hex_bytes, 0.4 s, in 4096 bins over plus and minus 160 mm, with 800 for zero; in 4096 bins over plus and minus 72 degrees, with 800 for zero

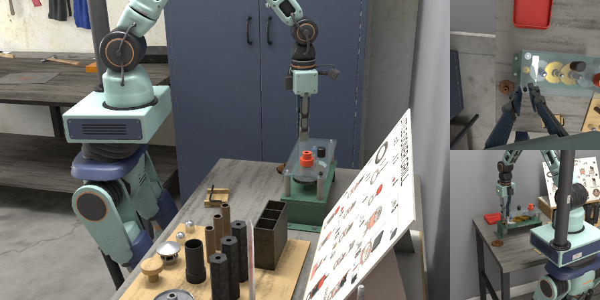R 192 515 1339, 0 100 0, 4 0 -100, 19. Base. Camera 672, -2 38 92, 100 5 0

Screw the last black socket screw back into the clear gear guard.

7F67FB8007F78042DADC8800800800
